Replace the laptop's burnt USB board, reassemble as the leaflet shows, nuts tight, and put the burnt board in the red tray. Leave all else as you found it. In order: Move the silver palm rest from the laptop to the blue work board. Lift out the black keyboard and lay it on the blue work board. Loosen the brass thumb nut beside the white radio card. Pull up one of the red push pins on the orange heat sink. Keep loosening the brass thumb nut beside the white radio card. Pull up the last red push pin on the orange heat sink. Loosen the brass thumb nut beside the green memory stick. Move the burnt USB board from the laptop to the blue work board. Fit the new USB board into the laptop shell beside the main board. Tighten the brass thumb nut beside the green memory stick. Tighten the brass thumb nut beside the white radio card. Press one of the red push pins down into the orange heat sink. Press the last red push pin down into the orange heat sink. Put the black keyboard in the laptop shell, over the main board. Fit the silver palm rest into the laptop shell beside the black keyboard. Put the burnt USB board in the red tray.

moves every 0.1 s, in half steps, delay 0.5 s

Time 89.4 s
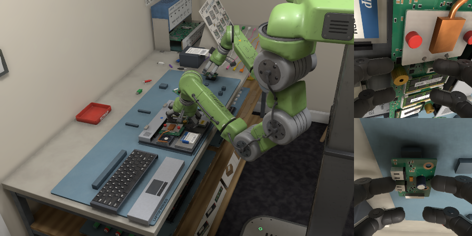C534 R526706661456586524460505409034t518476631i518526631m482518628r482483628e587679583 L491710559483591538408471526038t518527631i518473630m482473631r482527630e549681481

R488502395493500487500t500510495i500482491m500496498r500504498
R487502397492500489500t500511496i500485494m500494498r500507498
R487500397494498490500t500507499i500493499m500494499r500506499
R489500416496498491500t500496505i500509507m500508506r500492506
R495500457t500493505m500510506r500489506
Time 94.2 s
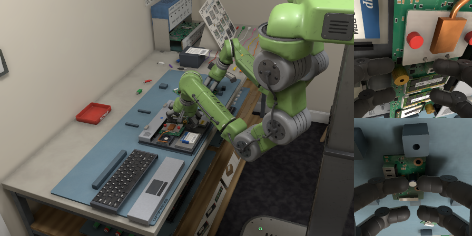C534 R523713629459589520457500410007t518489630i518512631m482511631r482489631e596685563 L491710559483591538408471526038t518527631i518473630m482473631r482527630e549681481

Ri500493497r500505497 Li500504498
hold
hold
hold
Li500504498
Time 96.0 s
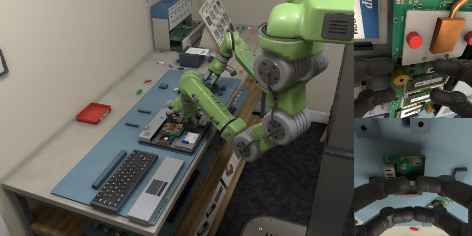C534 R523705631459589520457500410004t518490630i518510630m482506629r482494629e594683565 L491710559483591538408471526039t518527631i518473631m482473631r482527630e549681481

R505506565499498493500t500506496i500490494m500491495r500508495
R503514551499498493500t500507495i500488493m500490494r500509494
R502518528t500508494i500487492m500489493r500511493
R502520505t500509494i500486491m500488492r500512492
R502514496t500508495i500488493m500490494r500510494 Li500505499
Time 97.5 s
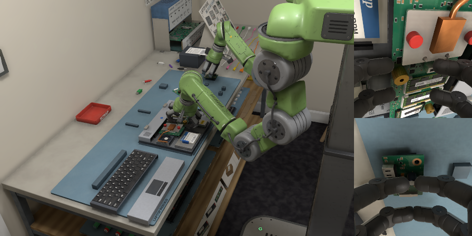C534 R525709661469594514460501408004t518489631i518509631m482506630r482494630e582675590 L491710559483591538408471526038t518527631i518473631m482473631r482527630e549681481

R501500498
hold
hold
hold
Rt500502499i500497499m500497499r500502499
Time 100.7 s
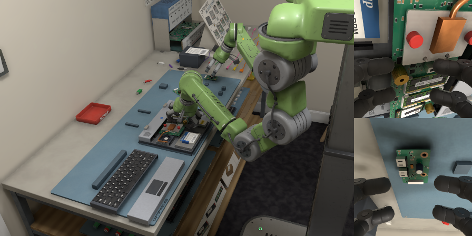C534 R530704661456587524460506409043t518470630i518529631m482529631r482471630e589680582 L491710559483591538408471526038t518527631i518473631m482473631r482527630e549681481

R496524500
R499518497
R499508497
R501502498 Li500504498
hold
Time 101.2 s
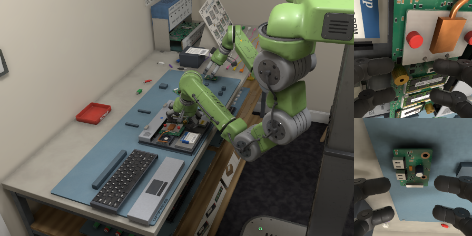C534 R526708663455586523462505408043t518470630i518529631m482529631r482471630e588680584 L491710559483591538408471526038t518527631i518473631m482473631r482527630e549681481

hold
Rt500504500i500497500m500497500r500503500
Rt500509500i500491500m500491500r500508500 Li500504499
Rt500502500i500498499m500498499r500501499
Rt500503499i500495498m500495498r500505498
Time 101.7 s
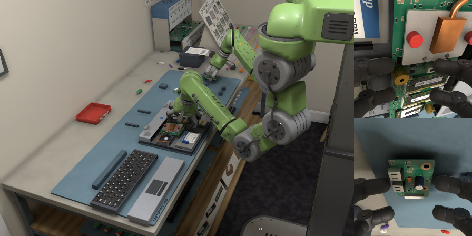C534 R526713663455586523462505408043t518470630i518529631m482529631r482471630e588681583 L491710559483591538408471526038t518527631i518473631m482473631r482527630e549681481

Rt500506497i500489495m500492496r500509496
Rt500509496i500486494m500487494r500513495
Rt500507497i500488495m500492497r500508497
Rt500506498i500490497m500499501r500501501
Rt501505498i500492498m500504503r500496503 Li500505499
hold
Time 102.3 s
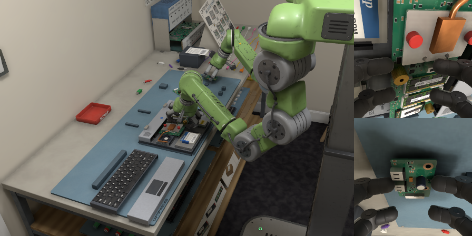C534 R526713663455586523462505408035t518474630i518526630m482524630r482475630e588681583 L491710559483591538408471526039t518527631i518473631m482473631r482527630e549681481

R502498496
Rr500499500
R501498498
hold
hold
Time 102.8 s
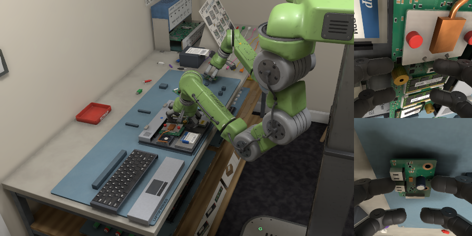C534 R526713663455586523462505408035t518475631i518526631m482516627r482484627e588681583 L491710559483591538408471526039t518527631i518473631m482473631r482527630e549681481

R501480498
R500462496
R498450486 Li500505498
R497454467499500497500
R493470438497500492500i501491496m500499499r500501499
R488488413496500489500t499506498i501489496m500498499r500502499
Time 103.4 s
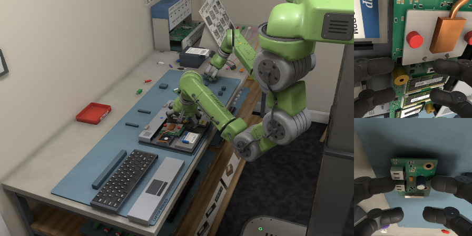C534 R526713663455586523462505408034t519475630i518526631m482518628r482482628e588681583 L491710559483591538408471526038t518527631i518473631m482473631r482527630e549681481

R488498400495500488500t499507497i501488495m500496498r500504498
R488500395495500488500t500508497i501487494m500496498r500505498
R485500396495500488500t500509496i501485493m500495498r500505498 Li500504498
R485500396495500488500t500510495i501484492m500495498r500505498
R488500395495500488500i501484493m500497499r500503499
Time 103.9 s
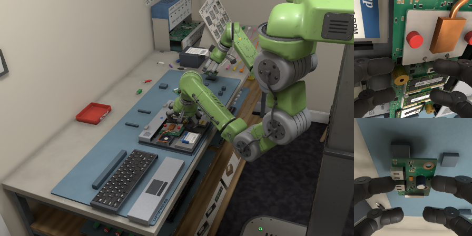C534 R525703656457588522462505408034t519475630i518526631m482518628r482482628e587679581 L491710559483591538408471526038t518527631i518473631m482473631r482527630e549681481

R488500395492500489500t500508499i500490498m500493499r500506499
R488500400492500489500t500497504i500507506m500507505r500493505
R491502437t500496505
R497502476i500509505
R500500496498500499500
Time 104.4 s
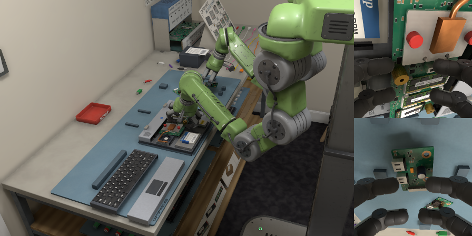C534 R522703629467592520462506408017t518482627i518516626m482512626r482488626e590681568 L491710559483591538408471526038t518527631i518473630m482473631r482527630e549681481

Rr500499501
hold
L501498498i500505499
hold
hold
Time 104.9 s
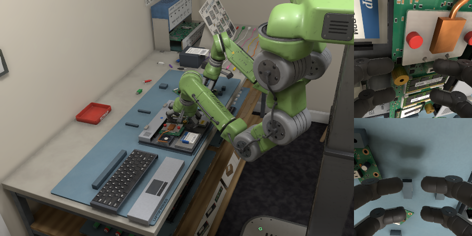C534 R520703610474595516462505408018t518482630i518517630m482517630r482483630e593681563 L491710559483591538408471526038t518527631i518473630m482473631r482527630e549681481

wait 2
R505500507503498504500t500496500i500504500m500504500r500496500
R511502519504494509500t500491500i500509500m500510500r500491500
R518506531504490513500t500489501i500511500m500511500r500489500
R520508537505488516500
R522508540507488517500t500496500 Li500504499
R521506542506488519500
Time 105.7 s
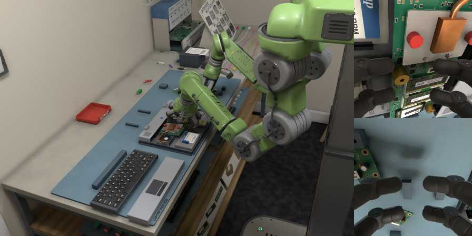C534 R520703610474595516462505408020t518482631i518518630m482518630r482482631e593680563 L491710559483591538408471526038t518527631i518473631m482473631r482527630e549681481

R520506541506486519500
R520508537507488517500
R517506529507492513500
R512502520504494509500
hold
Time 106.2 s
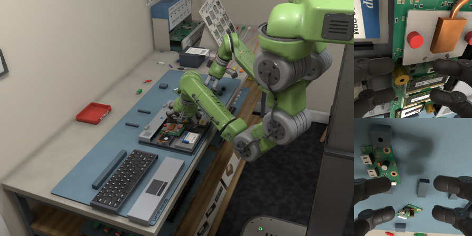C534 R523705618461591517470505405042t518471632i518529631m482529630r482471631e597683561 L491710559483591538408471526038t518527631i518473631m482473631r482527630e549681481

R502500501 Li500504498
hold
hold
R489508499501500498500
R479520501499500497500
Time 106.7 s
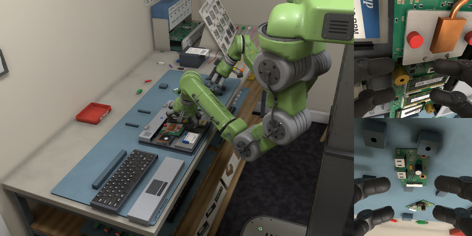C534 R527706627447584516479505402043t518470631i518529631m482529630r482471631e600685559 L491710559483591538408471526038t518527631i518473631m482473631r482527630e549681481

R479524501
R488524501
R496522500500502500500 Li500504499
R501518498
R501510498
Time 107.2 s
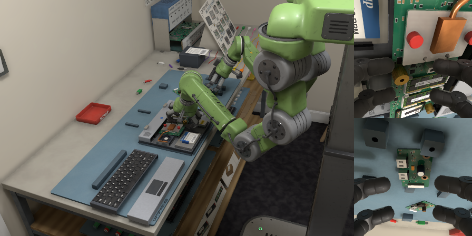C534 R526708628448584516479506402043t518470631i518529631m482529630r482471631e600685560 L491710559483591538408471526038t518527631i518473630m482473631r482527630e549681481

hold
hold
Rt500505500i500498501m500498501r500503500
Rt500510500i500492501m500492501r500509500
Rt500504500i500497501m500497500r500503500
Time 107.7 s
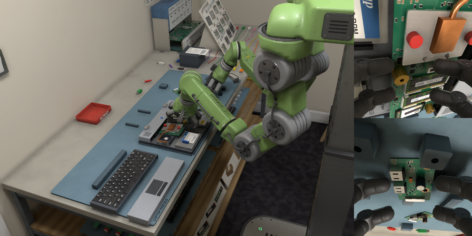C534 R523714628449584516478505403043t518470631i518529630m482529630r482471631e599686560 L491710559483591538408471526038t518527631i518473631m482473631r482527630e549681481

Rt500502498i500495498m500496498r500504498 Li500503499
Rt500504497i500490496m500493496r500507496
Rt500503497i500493497m500495497r500505497
Rt500502499i500496499m500499499r500501499
Ri500495499m500501501r500499501
Rt500503499i500494498
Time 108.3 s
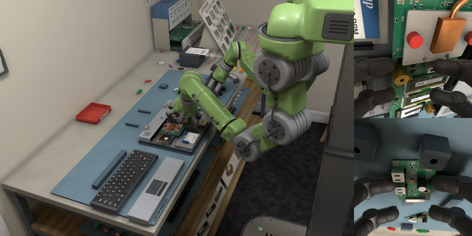C534 R523714628449584516478505403036t518476631i518527631m482525631r482476631e599686560 L491710559483591538408471526038t518527631i518473631m482473631r482527630e549681481

Rt500507498i500490497m500496499r500504499
R503498499i500489497m500494498r500506498
Rt500508498i500488497m500493498r500506498
Ri500486496r500505499
Rt501509497i500486495m500496499
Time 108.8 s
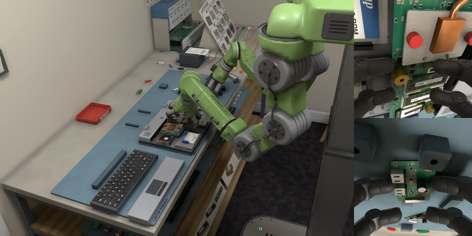C534 R523714628449584516478505403035t518475630i518526630m482521628r482479628e599686560 L491710559483591538408471526038t518527631i518473631m482473631r482527630e549681481

R501500498i500485494r500503499
R501498498t500510495i500484493m500497499r500503499
R498488499
R496476500i500485494m500500499r500501500
R497468501t500506497i500490496m500505502r500495502
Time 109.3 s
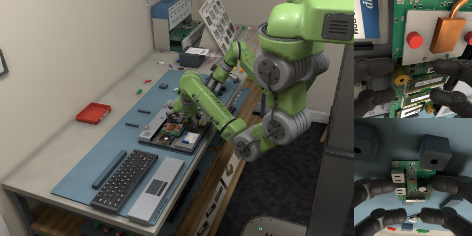C534 R523714628449584516478505403034t518476631i518526631m482514627r482486627e599686560 L491710559483591538408471526038t518527631i518473631m482473631r482527630e549681481

R500470500t501505498i500491497m500507503r500493503
R501480498i500491496
Rm500503501r500497501
hold
hold
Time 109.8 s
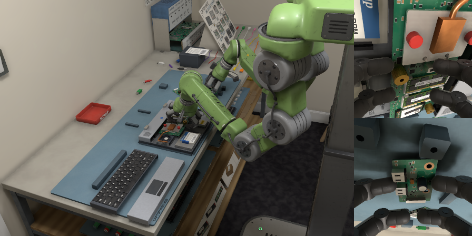C534 R523711628448584516478505403034t518477631i518526631m482512626r482489626e599686561 L491710559483591538408471526038t518527631i518473631m482473631r482527630e549681481

R496490485
R491484469
R489482454500500496500
R489486445496502491500
R490492430492506485500i500490496m500499500r500501500
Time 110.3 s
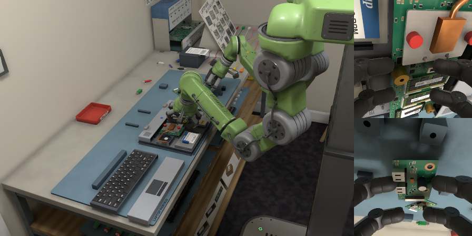C534 R523707628449584516478505403034t519477631i518526631m482518628r482483628e598685562 L491710559483591538408471526038t518527631i518473631m482473631r482527630e549681481

R490496419490508479500t499506498i501488495m500497499r500502499
R490496414488508476500t499507497i501487494m500496498r500504498
R489496411488510476500t500509496i501485493m500495497r500505497
R489498411488510476500i501484492m500495497r500505497
R489500411486508475500t500511495i501483491m500496498r500504498
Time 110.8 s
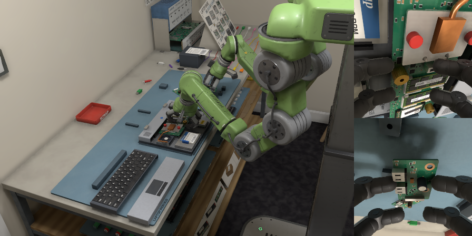C534 R520704618453587515477504403034t519477631i518526631m482518628r482483628e599685560 L491710559483591538408471526038t518527631i518473631m482473631r482527630e549681481

R490498414486508475500i501483491
R490500419488508476500i501483491m500499500
R490508441490506484500i501483491e482472500 Le499502502
R492518467494504490500e490486497 Li500504498
R494524486e496500500
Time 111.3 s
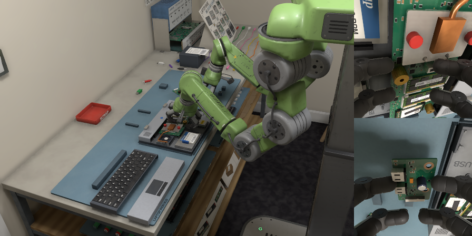C534 R518704594474596509469501405034t519476631i518526631m482512625r482488625e596681560 L491710559483591538408471526038t518527631i518473631m482473631r482527630e549681481

R494524499t501507496i501487494m500504502r500496502
R497514501t501505498i501491496m500507504r500493504
Ri501491496m500507503
Ri501491496
Ri501491496m500501500r500498500 Li500504499
